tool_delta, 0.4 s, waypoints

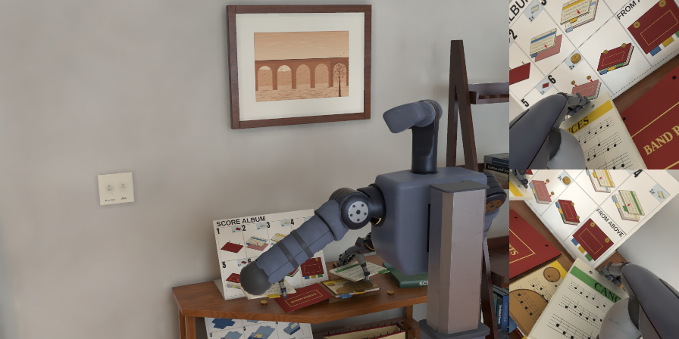R 340 809 1941, -9 100 3, -61 -7 79, 96, tips 17 -23 117, 21 116 119, 4 114 121, -12 115 117, -28 106 101. L 52 821 1860, -6 100 7, 33 9 -94, 96, tips 16 27 114, 22 -114 120, 4 -113 122, -12 -114 117, -28 -106 101. Base. Camera 886, -1 20 98, 100 3 0

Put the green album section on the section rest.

R445513499504505448500t497502500i500488505m501493502r500495502l500500500 L499500500500500500500t499498501i500510504m499508502r499502501l500500500 B500500500
